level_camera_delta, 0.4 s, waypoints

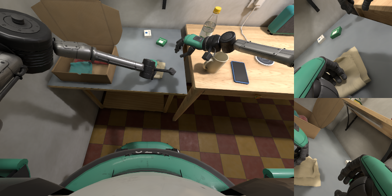R 177 427 493, -29 92 26, -68 -39 62, 20, tips 15 29 124, 21 64 125, 4 64 125, -12 65 122, -27 67 110. L 33 520 421, 2 99 11, -13 11 -99, 35, tips 15 -22 125, 21 -71 125, 4 -72 125, -12 -72 122, -27 -74 109. Base. Head 0 55. Camera 543, 0 89 46, 100 0 0

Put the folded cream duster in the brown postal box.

R500500500t500500500i500500500m500500500r500500500l500500500 L501506500t500500500i500500500l500500500 B500500500
